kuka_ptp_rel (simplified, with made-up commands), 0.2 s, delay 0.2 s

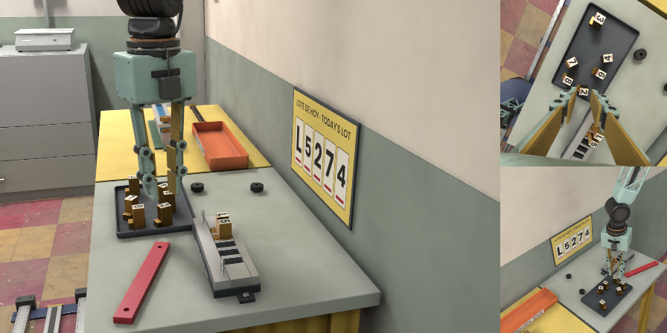R joints 37 39 118 -1 23 124, 561 -400 91, -1 0 -100, 34 -94 0, 32. Torso joints 163. Camera -301 -327 443, 90 -25 -35, -27 -96 0

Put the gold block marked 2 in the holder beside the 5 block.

PTP_REL {A1 -0.01, A2 0.06, A3 -0.06, A4 0.00, A5 0.02, A6 0.01}
GRIP(32.2)
